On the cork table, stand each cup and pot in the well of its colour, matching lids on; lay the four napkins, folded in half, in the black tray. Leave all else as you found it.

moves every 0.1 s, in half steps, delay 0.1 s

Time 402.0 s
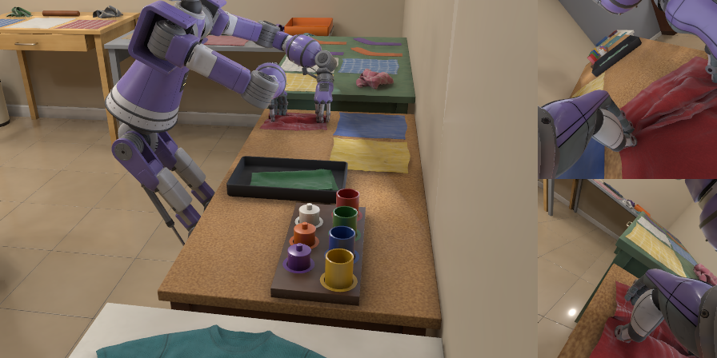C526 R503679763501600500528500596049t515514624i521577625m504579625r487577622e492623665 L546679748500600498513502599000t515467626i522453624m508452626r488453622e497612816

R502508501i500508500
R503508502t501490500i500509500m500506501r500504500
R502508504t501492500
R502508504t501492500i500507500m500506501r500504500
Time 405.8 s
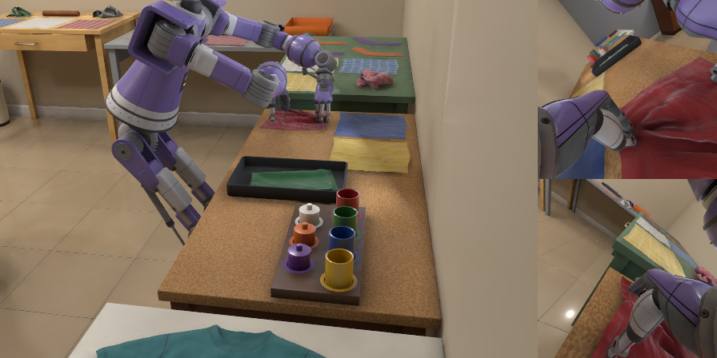C526 R505679768501600501529499596096t515489623i521602625m504605624r487600622e492624671 L546679748500600498513502599000t515467626i522453624m508452626r488453622e497612816

Rt500508502i500497501m501501501r500496500
R500504503t500512502i500494501m501496501
R500498503t500516503i500492502m500494501
R499490502t500516502i500492502
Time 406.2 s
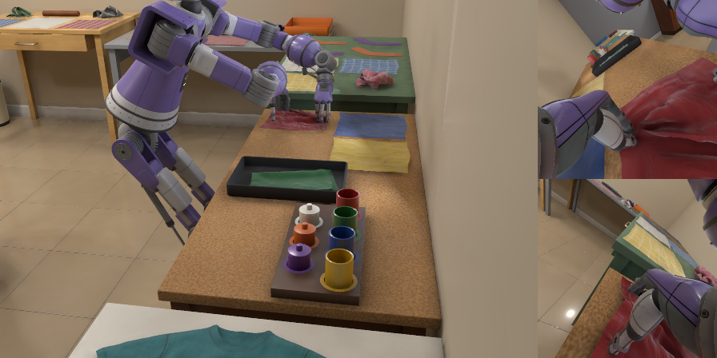C526 R505679768501600500529500596090t515496625i521598626m504604625r487597622e492623671 L546679748500600498513502599000t515467626i522453624m508452626r488453622e497612816

R499480502t500510501i500496501
R503478500t500510500i500495500m500497500
R504486498t501514499i500492500m500495500r500499500
R505496494500502500500t500491498i500505498m500498499r500498500
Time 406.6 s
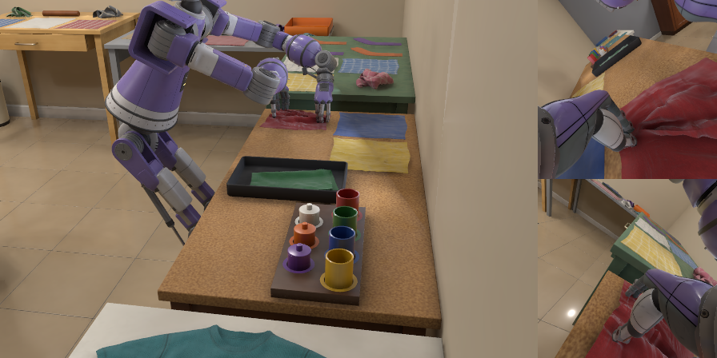C526 R505676768501600499528500596068t515511626i521590627m504598626r487596622e493622671 L546679748500600498513502599000t515467626i522453624m508452626r488453622e497612816

R505500494500504500500i500504498m500496499r500498500
R506500492500504500500t500494499i500502499m500497500r500495500
R506500492500504500500t500496499i500501499m500499500r500499500
R506500492502504501500t500503500i500496500m500495501r500496500
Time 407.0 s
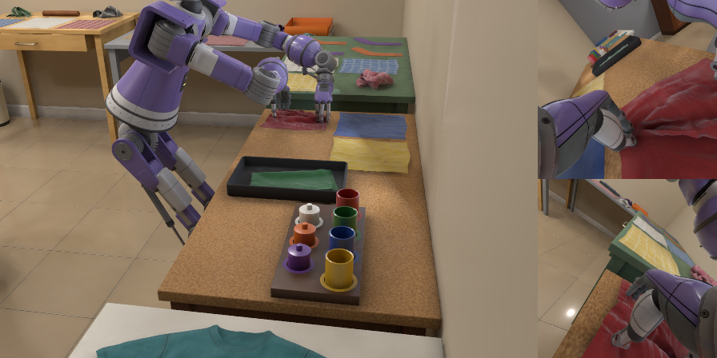C526 R506675767501600499531500595072t515505625i521592626m504593625r488592622e493622670 L546679748500600498513502599000t515467626i522453624m508452626r488453622e497612816

R505500494502504501500i500496500m500495500r500496500
R505500494500504500500t500504500i500495500
R505500494500504500500i500495500m500495500r500495500
R505502494500504500500t500503500i500495500m500495500r500495500
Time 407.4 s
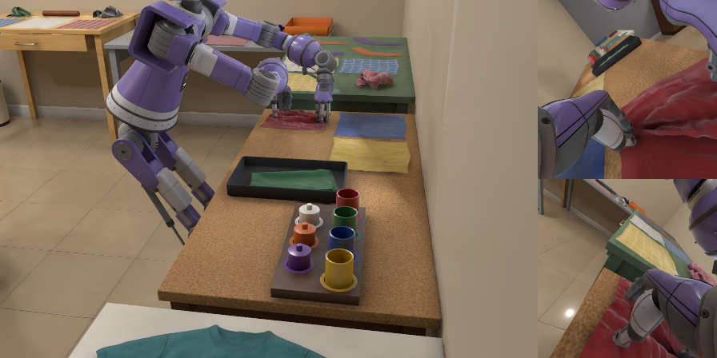C526 R507675765500600500534500594066t515507625i521587625m504589625r488588622e492622668 L546679748500600498513502599000t515467626i522453624m508452626r488453622e497612816

R506502492t500503500i500495500m500495500r500495500
R506500492500504500500t500503500i500496500m500495500r500496500
R505500494t500503500r500497500
R504502495t500505500i500497500
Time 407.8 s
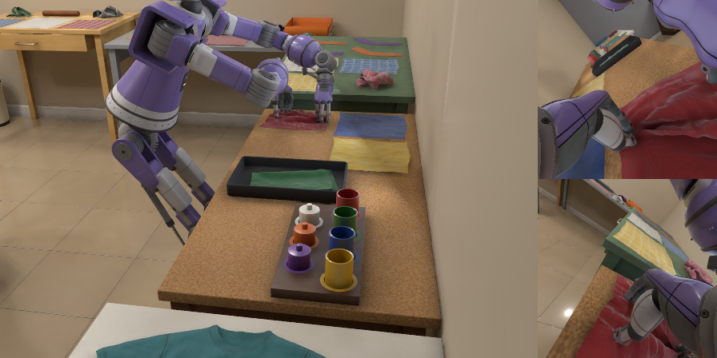C526 R508675764500600500536500593056t515511625i521582625m504582625r488583622e492622667 L546679748500600498513502599000t515467626i522453624m508452626r488453622e497612816

R502506497500502500500t500499500i500499500
R501508498t500502500i500498500m500499500
R500510500t500499500i500501500
R500510500
